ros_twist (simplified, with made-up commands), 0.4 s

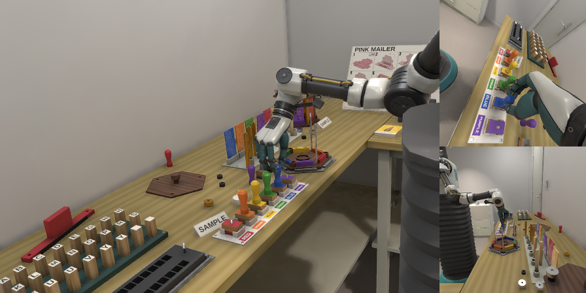R 472 -370 87, 0 0 -100, 45 89 -1, 18, tips 14 28 125, 24 61 126, 6 60 126, -10 40 66, -22 39 59. Base. Camera 146 743 546, 38 -87 -32, -92 -37 -10

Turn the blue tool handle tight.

twist: {linear: {x: -0.003, y: 0.001, z: -0.008}, angular: {x: 0.00, y: 0.01, z: -1.47}}
gripper: {position: 0.000}
thumb: {thumb_x: 0.008, thumb_y: 0.061, thumb_z: -0.022}
index: {index_x: -0.005, index_y: -0.026, index_z: -0.011}
middle: {middle_x: -0.002, middle_y: -0.020, middle_z: -0.013}
ring: {ring_x: 0.000, ring_y: 0.000, ring_z: -0.005}
little: {little_x: 0.002, little_y: 0.000, little_z: -0.005}
cmd_vel: {linear: {x: 0.000, y: 0.000}, angular: {z: 0.000}}
